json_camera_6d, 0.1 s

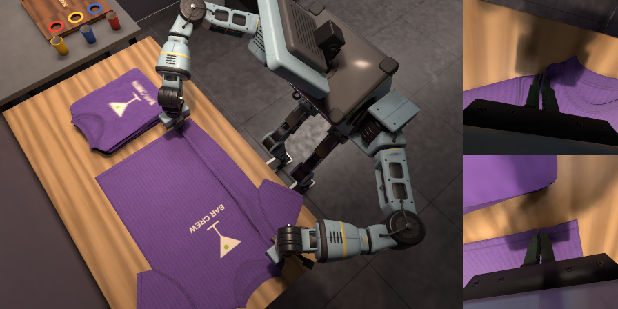R -219 -108 1267, -1 44 90, 78 -56 29, 5. L 163 335 1061, -1 44 90, -79 55 -27, 8. Base. Camera 1114, 1 -43 -90
{"right": {"position": [-0.219, -0.108, 1.267], "rotation": [-0.626, -0.703, 0.338, 0.780, -0.557, 0.286], "gripper": 0.005}, "left": {"position": [0.163, 0.335, 1.061], "rotation": [0.614, 0.712, -0.339, -0.789, 0.551, -0.272], "gripper": 0.008}, "base": [0.000, 0.000, 0.000]}

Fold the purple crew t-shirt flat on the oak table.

{"right": {"position": [-0.219, -0.107, 1.272], "rotation": [-0.627, -0.704, 0.334, 0.779, -0.560, 0.281], "gripper": 0.001}, "left": {"position": [0.163, 0.336, 1.064], "rotation": [0.614, 0.712, -0.341, -0.789, 0.553, -0.269], "gripper": 0.007}, "base": [0.000, 0.000, 0.000]}
